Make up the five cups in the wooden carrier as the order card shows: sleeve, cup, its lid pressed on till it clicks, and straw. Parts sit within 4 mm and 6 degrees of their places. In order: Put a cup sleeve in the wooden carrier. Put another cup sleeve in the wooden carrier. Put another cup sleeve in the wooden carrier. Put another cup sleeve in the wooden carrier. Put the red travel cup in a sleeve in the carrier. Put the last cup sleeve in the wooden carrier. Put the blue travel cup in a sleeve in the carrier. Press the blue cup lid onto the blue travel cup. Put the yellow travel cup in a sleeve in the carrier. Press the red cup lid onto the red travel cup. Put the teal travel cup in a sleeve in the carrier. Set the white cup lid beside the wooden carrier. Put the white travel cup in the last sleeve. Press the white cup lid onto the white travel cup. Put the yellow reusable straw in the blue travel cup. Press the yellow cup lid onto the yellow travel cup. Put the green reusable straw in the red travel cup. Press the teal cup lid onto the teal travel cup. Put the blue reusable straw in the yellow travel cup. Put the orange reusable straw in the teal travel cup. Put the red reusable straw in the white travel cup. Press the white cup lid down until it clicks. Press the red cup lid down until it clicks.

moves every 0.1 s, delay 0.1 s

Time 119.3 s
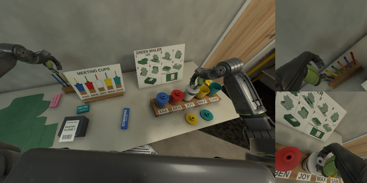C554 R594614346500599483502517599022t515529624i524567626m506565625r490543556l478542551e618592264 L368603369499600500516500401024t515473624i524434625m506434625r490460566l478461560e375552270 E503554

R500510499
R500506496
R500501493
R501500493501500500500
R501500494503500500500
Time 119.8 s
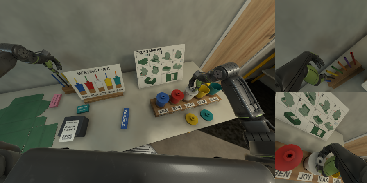C554 R593618344500599484502516599022t515529624i524567626m506565625r490543556l478542551e618593261 L368603369499600500516500401024t515473624i524434625m506434625r490460566l478461560e375552269 E503554

R501501495507500500500
R501503496510500500500
R501504497510500500500
R501505498509500500500
R501508499
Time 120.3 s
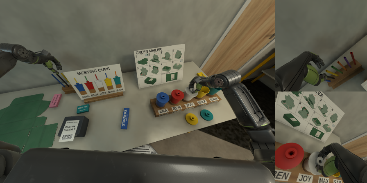C554 R593619343500600498502502600022t515529624i524567626m506565625r490543556l478542551e620595252 L368603369499600500516500401024t515473624i524434625m506434625r490460566l478461560e375552270 E503554

R501511499501500500500t500510498i499496499m500494498
R501515499t500511497m500493497
R501517499t501513496i499494498m500494498
R501518500
R501516500
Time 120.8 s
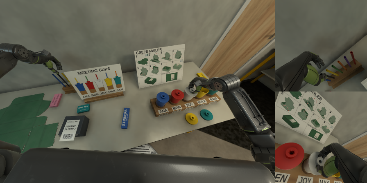C554 R594620345500600502502498600022t515528623i523566625m506565625r490543556l478542551e621596252 L368603370500600500516500401024t515473624i524434625m506434625r490460566l478461560e376552271 E503554

R501510499
R501502499
R501492499
R501484499
R500481498
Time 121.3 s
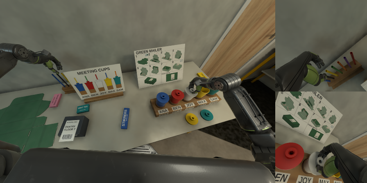C554 R593618343500600500502500600022t515529623i523566625m506565625r490543556l478542551e620595252 L368603370499600500516500401024t515473624i524434625m506434625r490460566l478461560e375552270 E503554

R500485498
R500491499
R501495499
R501497499
hold
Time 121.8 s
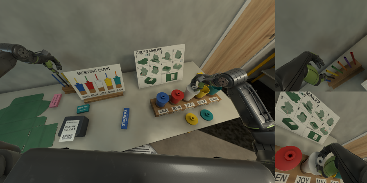C554 R593613343500600501502499600022t515529623i523566625m506565625r490543556l478542551e621593253 L368603369499600500516500401024t515473624i524434625m506434625r490460566l478461560e375552270 E503554

hold
hold
hold
R500508499501500499500t501510498i500495499m500495498 L503507498
R499517499502500499500t500508499i500496500m500496499 L506515497
R499517499t500507499i500497499m500497499 L505520497
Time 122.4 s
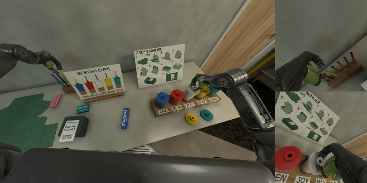C554 R593616343501600502502498600022t515528624i524566625m506565625r490543556l478542551e621595252 L368605369499600500516500401024t515473624i524434625m506434625r490460566l478461560e375553269 E503554

R501512499t500507499 L501519498
R501506499t500506499l501500501 L500512499
Ri499498500m500497499r500500501l501499501
Rt500505499 L501499499
Rt500504499i500498500m500498499 Lt500495500i500504500m500504500
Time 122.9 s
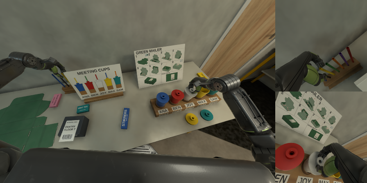C554 R593620344501600503502497600023t515528624i524566625m506565625r490543556l478542551e620596251 L369612369500600500516500401024t515473624i524434625m506434625r490460566l478461560e375554270 E503554

Rt500501500i500499500m500499500
Rt500499500i500501500m500501500r500500499l500501500 L501498499i500504500m500505500
Rt500496500i500503500m500503500 Lt500496500i500505500m500505500
Rt500494500i500505500m500505500 Lm500505500
Rt500492500i500508500m500507500r500499504l500500502 Lt500496500i500505500m500505500
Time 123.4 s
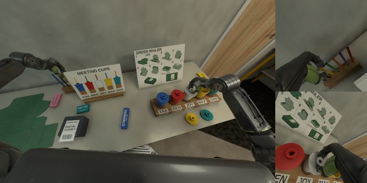C554 R593620344501600503502497600026t515527624i524568625m506568625r490543556l478542551e620596251 L369612369499600500516500401012t515467624i524440625m506440625r490460566l478461560e375554270 E503554

Rt500491500i500508500m500505500l501498505 Lt500496500i500505500m500505500
Rt499492500i500507500r500497504l500498503 Lt500496500i500505500m500505500
Ri500505500r500499505l501498505 Lt500496500i500505500m500505500
Rr500499505 Lt500499500m500502500
Rt500501500i500501500m500499500l501499504 Lt500496499i499502499m500501499r500500499l501500499
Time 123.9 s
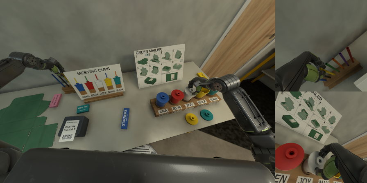C554 R593620344501600503502497600042t515518624i524577625m506574625r490540563l479540557e620596251 L369612369499600500516500401002t515463625i524446626m506447626r490460566l478461560e375554270 E503554

Rt500507500i500496500m500497500r500500501l501500500 Lt500494498m500501498r500500497l501500497
R501498499r500500497l500500498 L501497499t500492498i499503499m500503499
R501487499 L501486499t500494498i499503499r500500497
R501476498500501500500t500503500l500500498 L501472499t500496499r500500497l500499498
R501473492500505499500t500499500m500501500r500500501l501500500 L501460497
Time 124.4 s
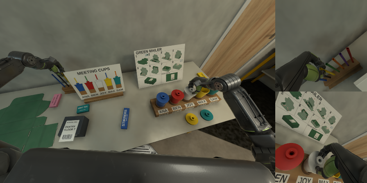C554 R593616343501600502502498600032t515525624i524574625m506571625r490540562l479539557e621594252 L369608369499600500516500401000t515461624i524446626m506447626r490460563l479461557e375553269 E503554

R501477485500509499500t500496500i500501500m500503500r500500502l500500502 L501453496r500499498
R502484479500513499500t500493500m500504500l500500502 L502449494
R503492475499517498500i500502500r500500502l500500502 L504447492500501500500
R503498473499518498500i500501500m500502500r500500502l500500502 L507446492501503500500e501487501
R503501473499518498500 L510446493501504500500e502485502
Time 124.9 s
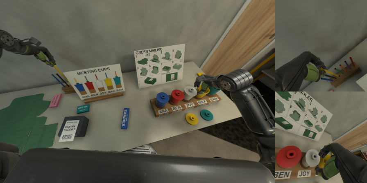C554 R594608335504600502521498598040t515519624i524575625m506574625r490540564l479539558e623592251 L370585367499600500516500401000t515462624i524447625m506447626r490459561l479460555e374549268 E503554

R503504472498518498500 L514448493502506500500
R502509472498518498500 L519450494502508500500
R502518473498518498500 L527455494503509500500
R502529474498518499500 L534461494503511499500
R503538474498518499500 L541469492503512499500
